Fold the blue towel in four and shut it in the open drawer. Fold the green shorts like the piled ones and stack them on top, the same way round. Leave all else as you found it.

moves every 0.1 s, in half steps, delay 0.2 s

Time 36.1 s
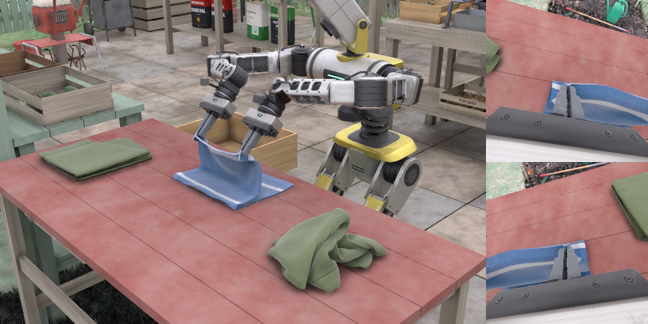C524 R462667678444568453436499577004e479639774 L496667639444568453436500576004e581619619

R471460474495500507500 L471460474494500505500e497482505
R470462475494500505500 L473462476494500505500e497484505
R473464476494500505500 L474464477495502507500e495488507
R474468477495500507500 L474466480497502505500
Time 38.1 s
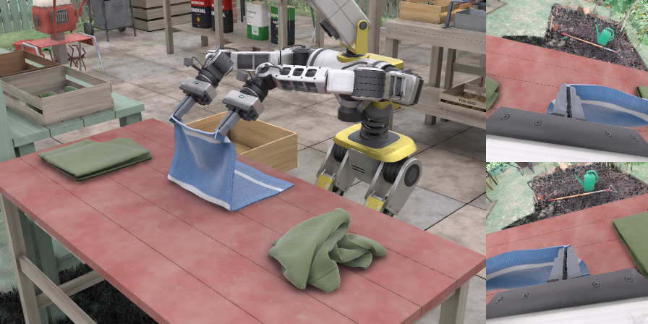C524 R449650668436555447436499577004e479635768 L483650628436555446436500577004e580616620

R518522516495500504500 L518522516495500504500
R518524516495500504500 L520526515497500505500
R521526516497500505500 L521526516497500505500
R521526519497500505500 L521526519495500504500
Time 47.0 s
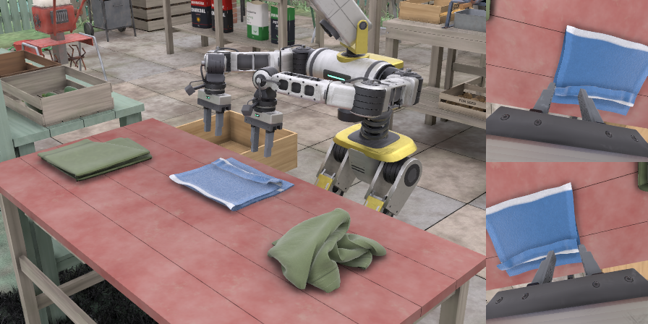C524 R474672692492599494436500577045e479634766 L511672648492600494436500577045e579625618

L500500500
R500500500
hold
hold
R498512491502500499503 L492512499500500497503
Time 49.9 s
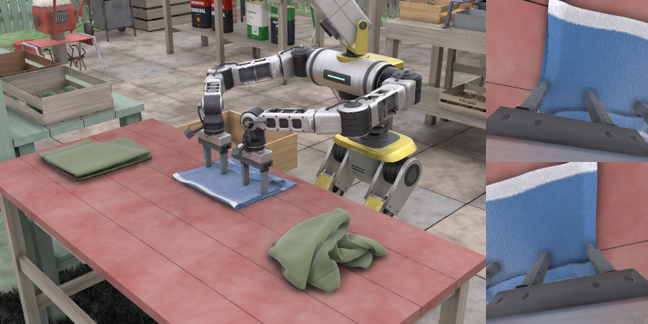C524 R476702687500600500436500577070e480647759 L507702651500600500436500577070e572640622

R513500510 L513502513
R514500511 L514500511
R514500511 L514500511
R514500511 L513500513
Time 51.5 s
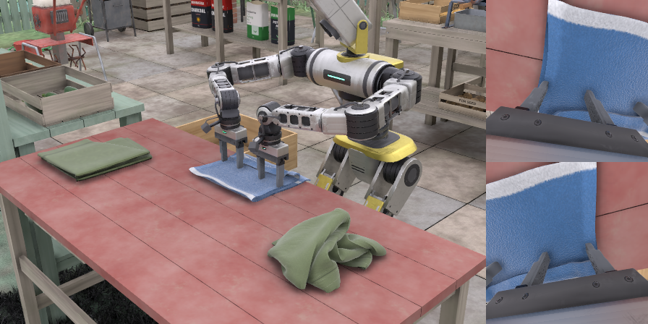C524 R489702697500600500436500577070e479648769 L519702662500600500436500577070e576640619

R513496510 L510496510
R510496510 L510496510
R509498508 L509498508
R508498507 L508498507
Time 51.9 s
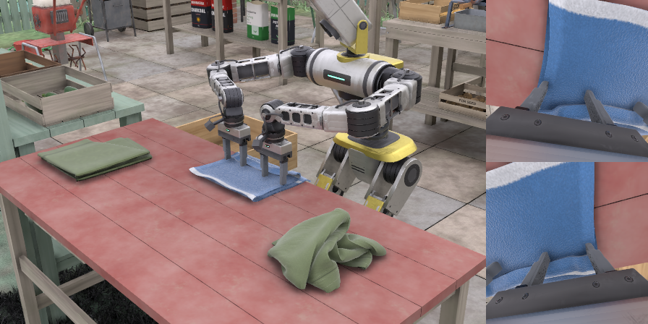C524 R491701699500600500436500577070e479647770 L521701664500600500436500577070e577639619

R505498503
hold
R500500500 L500500500
hold
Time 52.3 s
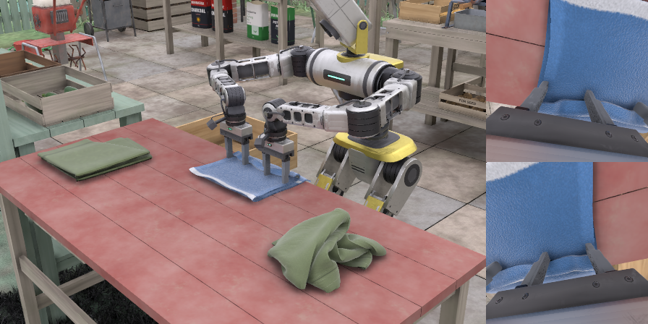C524 R493700700500600500436500577070e479647771 L522701665500600500436500577070e577639618

hold
R494490492 L491490495
R485482484 L483480488
R480482478498498501500 L476478483
R476488476 L472484481
R470494473 L468492477
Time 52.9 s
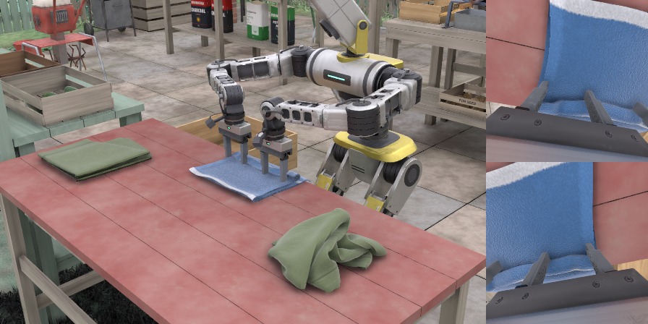C524 R490698698500600500436500577070e479646769 L520698663500600500436500577070e576637619

R466498468 L466498474
R464500468 L462502472
R464500468 L459502469
R465500469 L462500469
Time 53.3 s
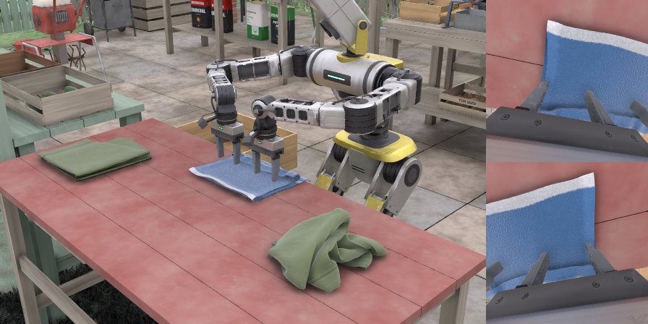C524 R484697692500600500436500576070e479646763 L513696658500600500436500577070e574637621

R469500471 L467500472
R473506476 L474504480498500501500
R476512480 L479512484
R483522485 L483524485
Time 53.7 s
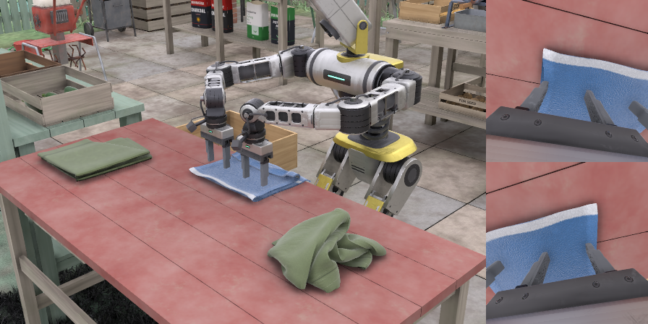C524 R476697685500600500436500576070e480646757 L505697651500600500436500577070e570638624

R488528489 L488530489
R495520494 L493520495
L499506498
R498500501
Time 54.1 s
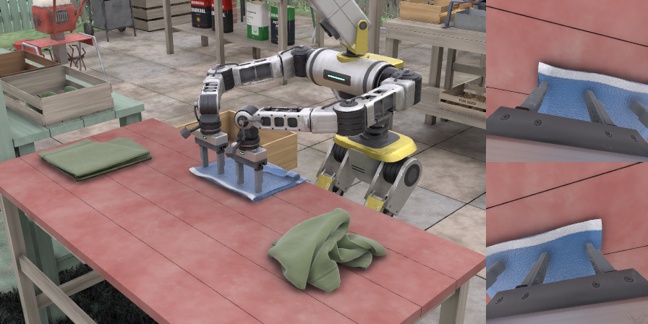C524 R473702682500600500436500576070e481648754 L501702649500600500436500577070e569641625

hold
hold
R500502500 L500502500
L500504500
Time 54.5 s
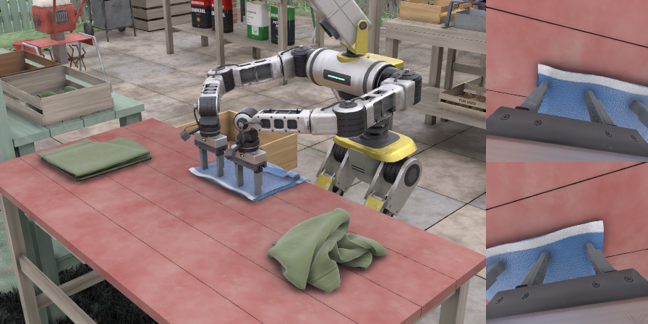C524 R473702682500600500436500576070e481648754 L501702649500600500436500577070e569641625

R500504500 L500504500
R500506500 L500504500
R500506500
L501504502
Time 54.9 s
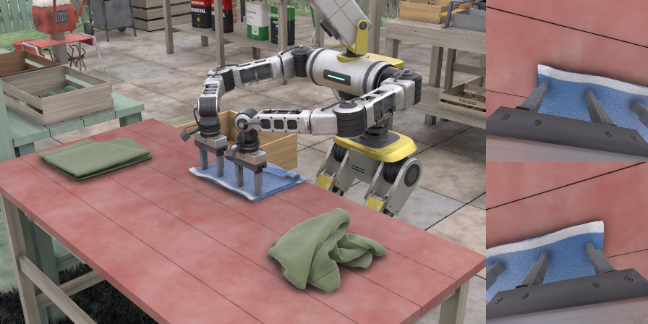C524 R473702682500600500436500576070e481648754 L501703649500600500436500577070e569641625

R505504503 L505504503
R510506510 L510504510
R516506513 L516504513
R518504516 L517504515
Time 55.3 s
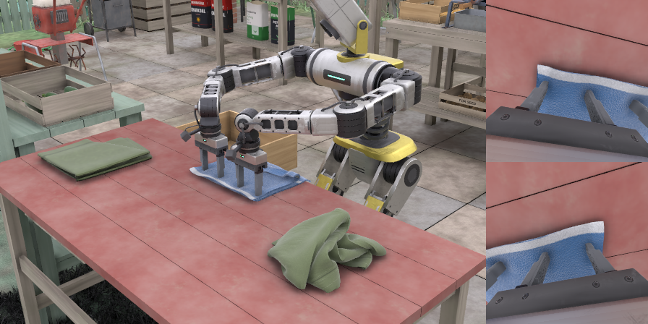C524 R474703683499600500436500576070e480648755 L502703650499600499436500577070e570641625

R519504518 L518504516
R522506518 L521504519
R524506520 L524504520
R525504521 L524504520
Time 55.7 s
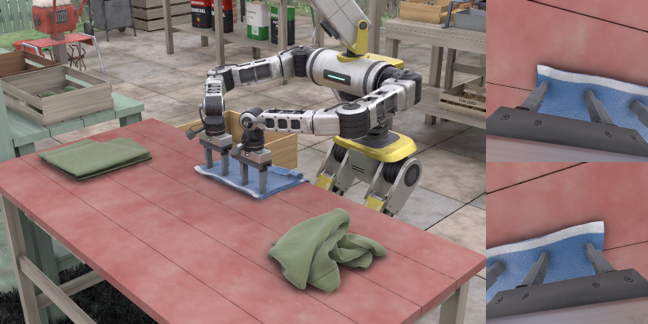C524 R477703686499600499435500576070e480649759 L506703653499600499436500577070e571641623

R524504520 L524504520
R522506521 L524504520
R521506519 L521504516
R521504516 L520504515
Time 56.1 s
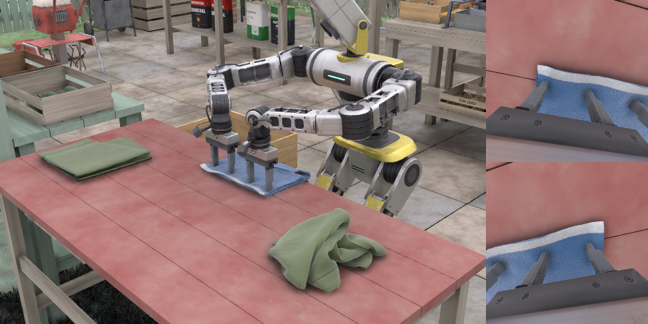C524 R482703690499600499436500576070e480649763 L511703657499600499436500577070e573642621

R517504515 L517504515
R513506513 L514504511
R509506508 L508504507
hold
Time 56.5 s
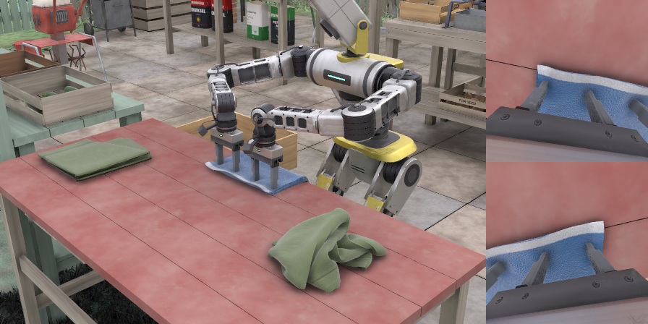C524 R485703693499600499435500576070e480650765 L514703660499600499436500577070e574642621

hold
hold
hold
hold
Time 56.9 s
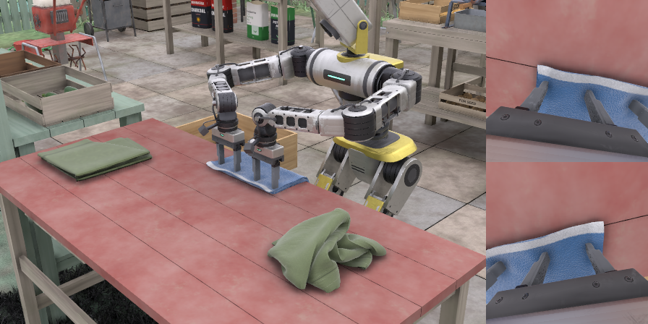C524 R486703693499600499436500576070e480650765 L514703660499600499436500577070e574642621

hold
hold
hold
hold
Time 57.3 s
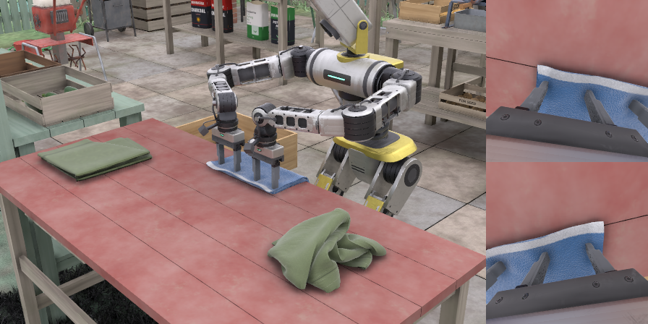C524 R486703693499600499436500576070e480650765 L514703660499600499436500577070e574642621

hold
hold
hold
hold
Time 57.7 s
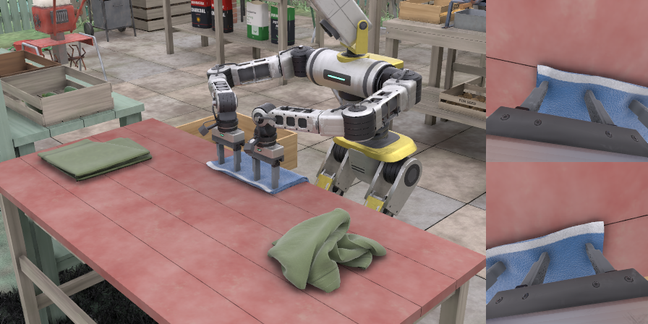C524 R486703693499600499436500576070e480650765 L514703660499600499436500577070e574642621

hold
hold
hold
hold
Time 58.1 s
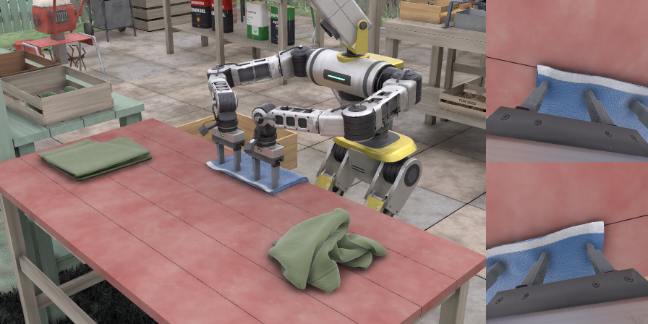C524 R486703693499600499436500576070e480650765 L514703660499600499436500577070e574642621

hold
hold
hold
hold
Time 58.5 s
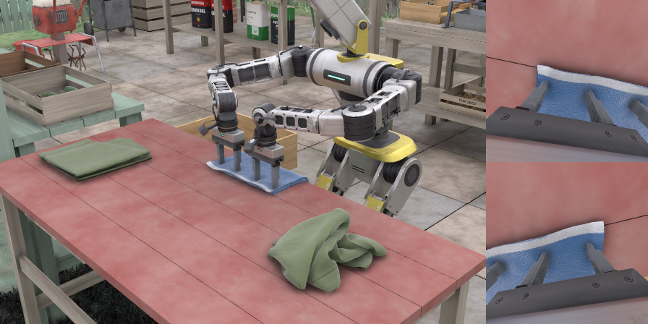C524 R486703693499600499436500576070e480650765 L514703660499600499436500577070e574642621

hold
hold
hold
hold
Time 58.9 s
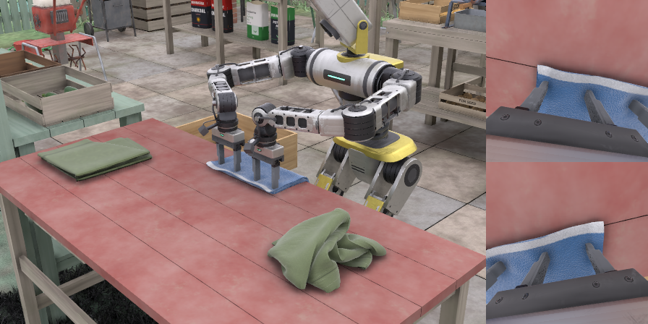C524 R486703693499600499436500576070e480650765 L514703660499600499436500577070e574642621

hold
hold
hold
hold
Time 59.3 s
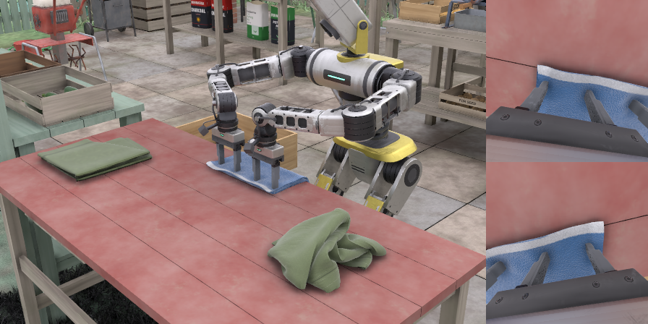C524 R486703693499600499436500576070e480650765 L514703660499600499436500577070e574642621

hold
hold
hold
hold
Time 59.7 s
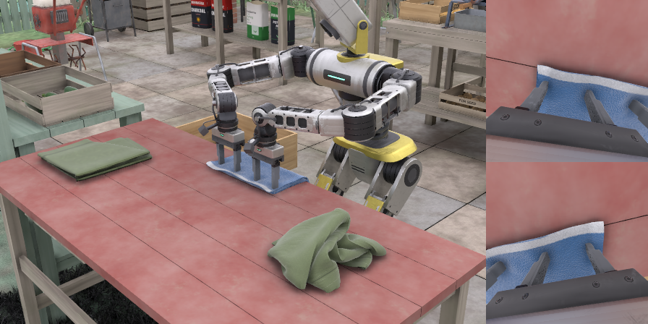C524 R486703693499600499436500576070e480650765 L514703660499600499436500577070e574642621

hold
R501504502
R497504497 L497504497
R492506493 L492502493
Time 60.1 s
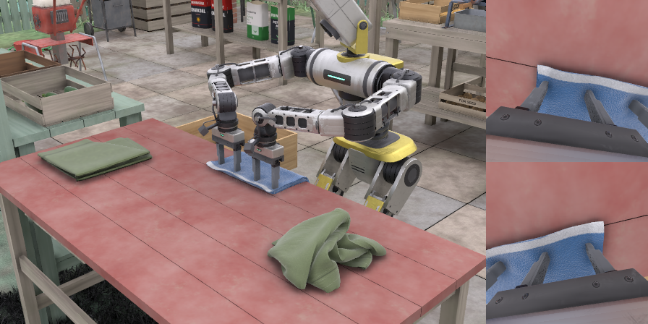C524 R486703693499600499436500576070e480650765 L514703660499600499436500577070e574642621

R487506490 L487502487
R483504485 L483504485
R482504484 L482504484
R481506482 L481504482
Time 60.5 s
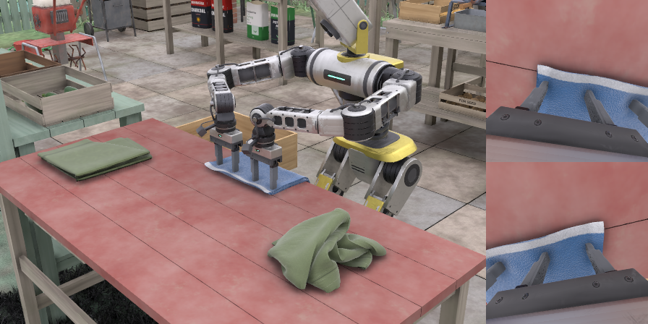C524 R484703691500600500436500576070e480650763 L512703658500600500436500577070e574642621

R478504482 L476504480
R476504480 L475504479
R475506479 L475504479
R475506479 L475502479
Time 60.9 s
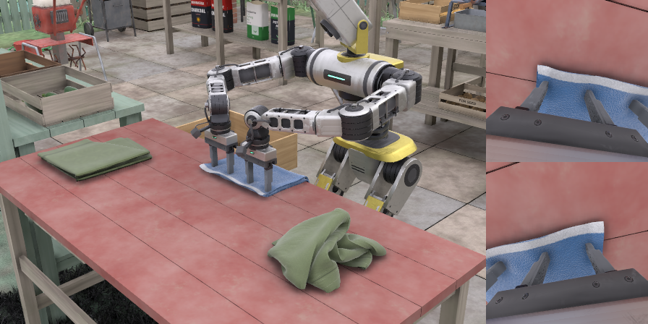C524 R479703688500600500436500576070e480649760 L508703654500600500436500577070e572642623

R474504477 L474504477
R474504477 L474504477
R474506477 L474504477
R474504477 L474504477
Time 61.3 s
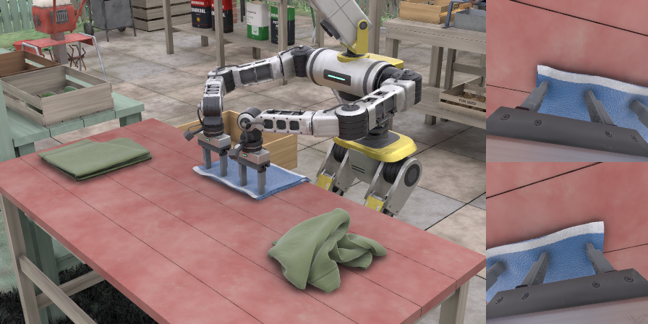C524 R474703683500600500436500576070e481649755 L503703650500600500436500577070e570642625

R472504479 L474504477
R475506479 L474504477
R475506479 L475504479
R476506480 L476504480
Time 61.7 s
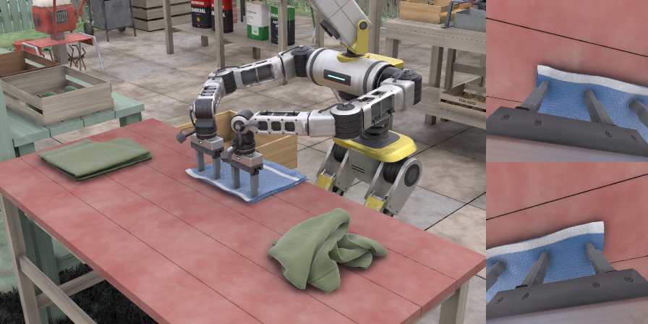C524 R469703679500600500436500577070e482649750 L497703645500600500436500577070e567643628

R476506480 L476504480
R478504482 L478504482
R479504484 L481504482
R482506484 L482504484
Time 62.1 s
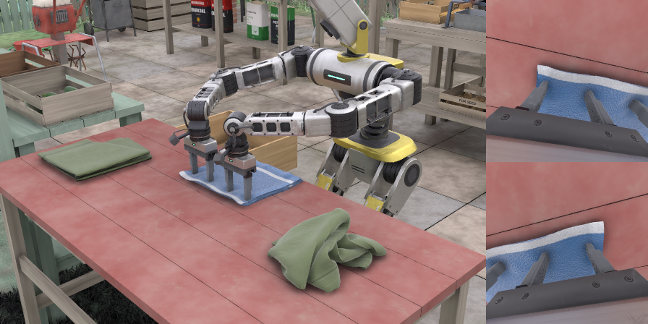C524 R464703675500600500436500576070e483648744 L493703642500600500436500577070e564643631

R483506485 L483504485
R486504489 L486504489
R491504492 L491504492
hold
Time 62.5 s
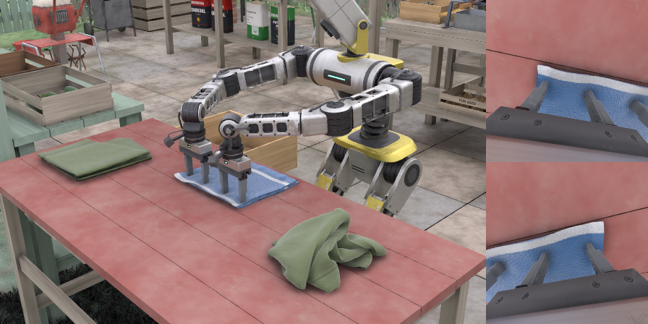C524 R461703672500600500436500576070e485648740 L489703639500600500436500577070e561643634

hold
R496486498 L497490497
R496466498499502498497 L496476495500500500497
R501454502499502498496 L499464496
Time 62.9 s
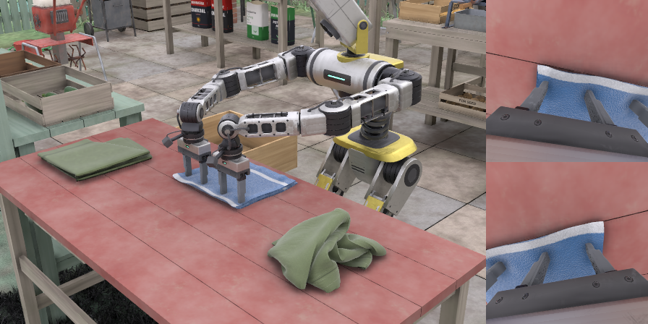C524 R460701672500600500436500576070e485647739 L489702638500600500436500577070e561643635

R505450506 L503458500
R510450510 L506456501
R517452515 L508454501
R526452526 L513454503
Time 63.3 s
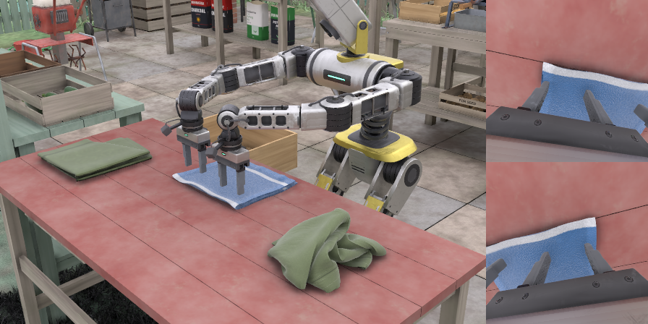C524 R461691673500600500436500577066e484643741 L489694638500600500436500577067e561639633

R532452533 L515454503500498500497
R539456538500498500497 L518456506
R544462542500498500496 L522458508
R549466545e489486547 L524460511e517472483
